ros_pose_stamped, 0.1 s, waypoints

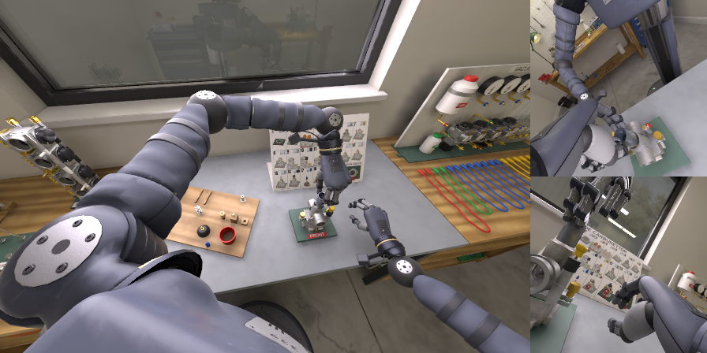R 566 -48 73, 50 51 -70, 63 34 70, 23, tips 15 28 124, 24 66 125, 6 66 126, -10 40 66, -21 39 60. L 485 64 183, 0 0 -100, 70 71 0, 22, tips 16 -27 125, 25 -63 126, 7 -65 125, -10 -43 56, -22 -42 51. Base. Head 32 48. Camera 117 42 632, 56 36 -74, 54 -84 0
right_pose: {position: {x: 0.5661, y: -0.0478, z: 0.0726}, orientation: {x: 0.439, y: 0.811, z: 0.372, w: 0.107}}
right_gripper: {position: 0.0230}
right_thumb: {thumb_x: 0.0147, thumb_y: 0.0278, thumb_z: 0.1241}
right_index: {index_x: 0.0237, index_y: 0.0657, index_z: 0.1251}
right_middle: {middle_x: 0.0060, middle_y: 0.0659, middle_z: 0.1257}
right_ring: {ring_x: -0.0102, ring_y: 0.0403, ring_z: 0.0661}
right_little: {little_x: -0.0212, little_y: 0.0391, little_z: 0.0595}
left_pose: {position: {x: 0.4848, y: 0.0642, z: 0.1829}, orientation: {x: -0.380, y: -0.925, z: -0.001, w: 0.001}}
left_gripper: {position: 0.0220}
left_thumb: {thumb_x: 0.0161, thumb_y: -0.0271, thumb_z: 0.1245}
left_index: {index_x: 0.0246, index_y: -0.0630, index_z: 0.1258}
left_middle: {middle_x: 0.0067, middle_y: -0.0653, middle_z: 0.1252}
left_ring: {ring_x: -0.0099, ring_y: -0.0428, ring_z: 0.0555}
left_little: {little_x: -0.0218, little_y: -0.0417, little_z: 0.0508}
base: {forward: 0.0000, left: 0.0000, turn_left: 0.000}
head: {pan: 0.566, tilt: 0.838}

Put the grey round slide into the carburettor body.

right_pose: {position: {x: 0.5661, y: -0.0476, z: 0.0717}, orientation: {x: 0.439, y: 0.811, z: 0.372, w: 0.107}}
right_gripper: {position: 0.0237}
right_thumb: {thumb_x: 0.0142, thumb_y: 0.0280, thumb_z: 0.1241}
right_index: {index_x: 0.0234, index_y: 0.0664, index_z: 0.1250}
right_middle: {middle_x: 0.0053, middle_y: 0.0663, middle_z: 0.1261}
right_ring: {ring_x: -0.0101, ring_y: 0.0403, ring_z: 0.0656}
right_little: {little_x: -0.0216, little_y: 0.0391, little_z: 0.0596}
left_pose: {position: {x: 0.4844, y: 0.0657, z: 0.1752}, orientation: {x: -0.381, y: -0.924, z: -0.002, w: 0.003}}
left_gripper: {position: 0.0072}
left_thumb: {thumb_x: 0.0178, thumb_y: -0.0421, thumb_z: 0.1205}
left_index: {index_x: 0.0229, index_y: -0.0550, index_z: 0.1235}
left_middle: {middle_x: 0.0064, middle_y: -0.0589, middle_z: 0.1230}
left_ring: {ring_x: -0.0102, ring_y: -0.0423, ring_z: 0.0560}
left_little: {little_x: -0.0214, little_y: -0.0417, little_z: 0.0508}
base: {forward: 0.0001, left: 0.0000, turn_left: -0.001}
head: {pan: 0.555, tilt: 0.838}
